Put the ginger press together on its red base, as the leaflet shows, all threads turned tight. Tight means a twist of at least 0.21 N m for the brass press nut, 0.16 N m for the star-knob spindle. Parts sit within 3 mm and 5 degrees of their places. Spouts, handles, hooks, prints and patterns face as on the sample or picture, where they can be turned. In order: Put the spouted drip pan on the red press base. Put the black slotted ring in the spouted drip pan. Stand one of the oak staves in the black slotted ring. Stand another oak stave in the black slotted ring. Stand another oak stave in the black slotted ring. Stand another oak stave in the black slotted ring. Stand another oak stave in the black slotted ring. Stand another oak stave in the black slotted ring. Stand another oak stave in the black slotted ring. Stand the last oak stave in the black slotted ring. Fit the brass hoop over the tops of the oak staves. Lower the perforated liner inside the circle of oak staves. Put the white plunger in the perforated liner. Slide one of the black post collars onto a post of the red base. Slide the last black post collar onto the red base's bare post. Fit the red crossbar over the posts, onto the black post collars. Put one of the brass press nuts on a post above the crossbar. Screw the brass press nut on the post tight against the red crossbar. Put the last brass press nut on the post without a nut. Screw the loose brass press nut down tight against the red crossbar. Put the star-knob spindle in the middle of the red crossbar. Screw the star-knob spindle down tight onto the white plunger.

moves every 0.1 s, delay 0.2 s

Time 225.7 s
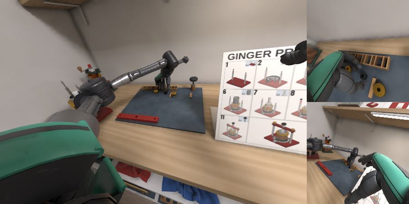C535 R547523275452577541486447584096t515488623i521606624m504606625r487607622l472604602e606540168 L506581396500600501543501410032t515477624i524430626m506430625r490460566l478461559e441539334 E546526

L499502500
L499505500
L500509500
L500511500
L500510500
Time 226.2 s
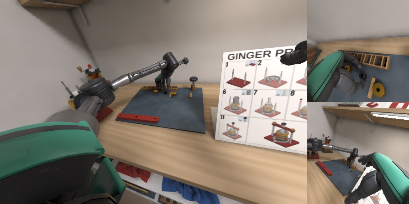C535 R547523275452577541486447584096t515488623i521606624m504606625r487607622l472604602e606540168 L506583396500600501543501410032t515477624i524430626m506430625r490460566l478461559e441540334 E546526

L499507500
hold
hold
hold
Lt500495500i500506500m500506500
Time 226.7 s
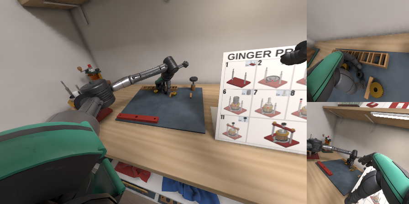C535 R547523275452577541486447584096t515488623i521606624m504606625r487607622l472604602e606540168 L506586396500600501543501410032t515477624i524430626m506430625r490460566l478461559e440541334 E546526

Lt500489500m500511500
Li500506500m500505500
Lt500496500i500506500m500505500
Lt500501500i500502500m500501500
Lt500494498i499504499m500506498r500500499l500500499
Lt501485495i499506497m500508496r500500497l501500497
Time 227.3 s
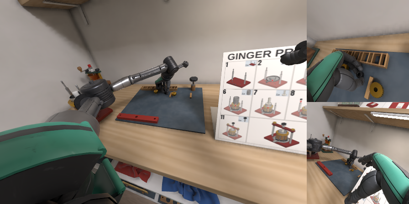C535 R547523275452577541486447584096t515488623i521606624m504606625r487607622l472604602e606540168 L506586396500600501543501410016t515469625i524438626m506438626r490460566l478461559e440541334 E546526

hold
L500498499i499506498m500508497r500500497
L500495499t501487496r500500497l501500498
L497491499t501486496l500500498
L491487499r500500497l500500498
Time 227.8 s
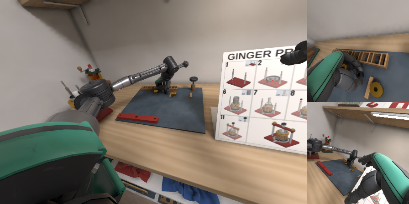C535 R547523275452577541486447584096t515488623i521606624m504606625r487607622l472604602e606540168 L506585396500600501543501410012t515466624i524440625m506439625r490460562l479461556e440540334 E546526

L481483498t501485495m499509496r500500497l500500498
L471481497i499506498l500499498
L462480496t501486495r500499498l500499498
L456479495
L451480494499499500500
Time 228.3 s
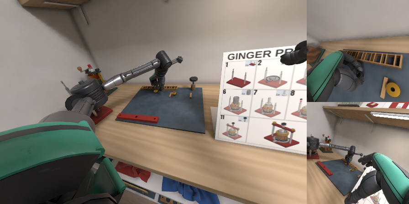C535 R547523275452577541486447584096t515488623i521606624m504606625r487607622l472604602e606540168 L494577395500600501543501410011t515466624i524440625m505440625r490460558l479460553e430538331 E546526

L450480494t501486495i499507498r500499499l500499499
L450480494
L450480495t501485495l500499499
L450481495r499499499
L450481495i498508497
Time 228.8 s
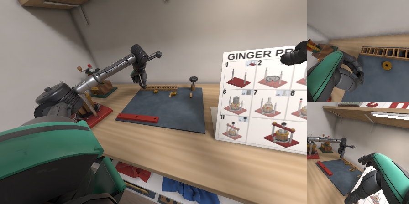C535 R547523275452577541486447584096t515488623i521606624m504606625r487607622l472604602e606540168 L468566392500600501544501410011t515465624i524440625m505440625r490459557l478459552e411535320 E546526

L450481495r499499499
L450481496e477502476
L450481496
L450481496
L450481495
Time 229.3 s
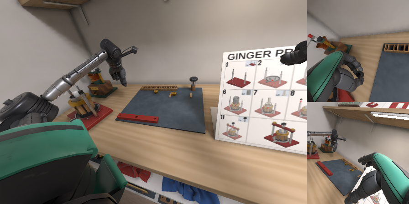C535 R547524275452577541486447584096t515488623i521606624m504606625r487607622l472604602e606540168 L442556390500600501544501410010t515465624i524440625m505440625r490458556l478458551e398535307 E546526

L451481495
L450481495
L450481495e492504486
L450482495
L451482496
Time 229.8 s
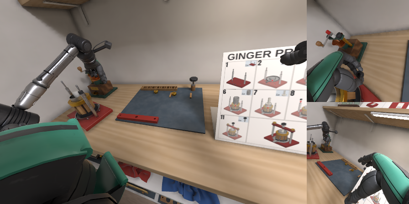C535 R547523275452577541486447584096t515488623i521606624m504606625r487607622l472604602e606540168 L415546387499600500544501410010t515465624i524440625m505440625r490458556l478458551e391536297 E546526

L451481496
L451481495
L451482495
L451482495
L452483496
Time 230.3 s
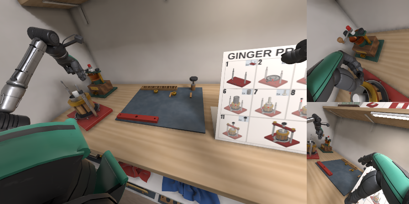C535 R547523275452577541486447584096t515488623i521606624m504606625r487607622l472604602e606540168 L389536385499600500545501410010t515465624i524440625m505440625r490458556l478458551e390535294 E546526

L455485496
L462490497
L470495498e503498506
L481499499
L491501500
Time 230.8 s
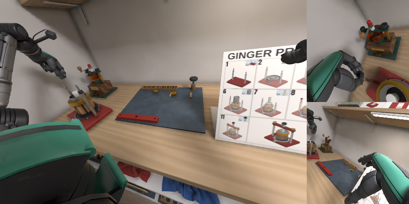C535 R547523275452577541486447584096t515488623i521606624m504606625r487607622l472604602e606540168 L367529383499600500545501411010t515465624i524440625m505440625r490458556l478458551e391533296 E546526

L496502500
L499501500
hold
hold
hold
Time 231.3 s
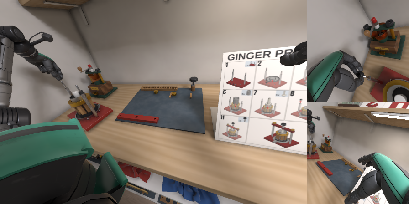C535 R548524275452577541486447584096t515488623i521606624m504606625r487607622l472604602e606540168 L364530383498600500545501411010t515465624i524440625m505440625r490458556l478458551e391533297 E546526

L500501499501500501500
L500502499502500501500
L500503499502500501500
L500504499502500501500
L500505500
L500505500
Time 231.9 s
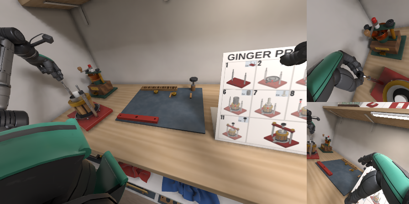C535 R547524275452577541486447584096t515488623i521606624m504606625r487607622l472604602e606540168 L364531383497600503545504411010t515465624i524440625m505440625r490458556l478458551e390535294 E546526

L501505500
L500504499
L500503499
L500501500
hold
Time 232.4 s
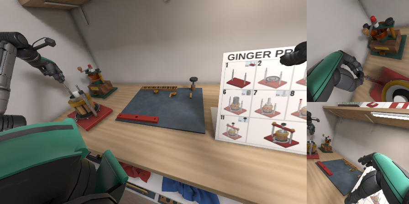C535 R547524275452577541486447584096t515488623i521606624m504606625r487607622l472604602e606540168 L364534383496600503545505411010t515465624i524440625m505440625r490458556l478458551e389536292 E546526

L500500500
hold
hold
L500503500
L500506500
L500511500
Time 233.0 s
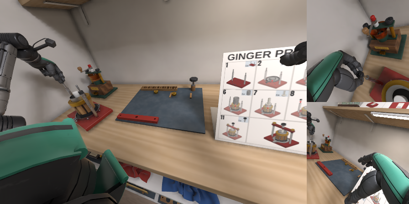C535 R547524275452577541486447584096t515488623i521606624m504606625r487607622l472604602e606540168 L364535383496600503545505411010t515465624i524440625m505440625r490458556l478458551e389536292 E546526

L500515500501500501500
L500516500
L500514499
L500510499
L500505500t501489496i499506498m500507497r500499500
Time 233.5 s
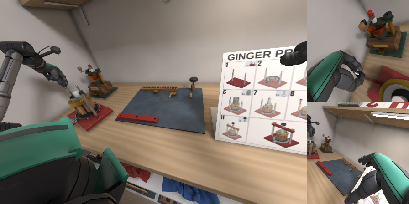C535 R547524275452577541486447584096t515488623i521606624m504606625r487607622l472604602e606540168 L364542383495600504545506411010t515465624i524440625m505440625r490458556l478458551e387539288 E546526

Lt500496499i499502499m500502499
L500500500t500501500i500499500m500499500r500501500
Lt500501500r500501500
Lt500502500i500498500m500498500
Lt500502500i500498500m500498500
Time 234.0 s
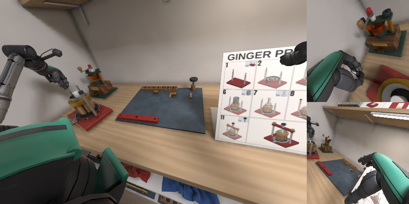C535 R547524275452577541486447584096t515488623i521606624m504606625r487607622l472604602e606540168 L364544383496600504545506411014t515467624i524438625m505439625r490458556l478458551e387539287 E546526

Lt500506500i500494500m500493500r500500501l500501501
Li500494500r500502503l500500503
Li500496500m501496500r500501506l500501504
Lt500502500l501503504
Lr500500503l501502504
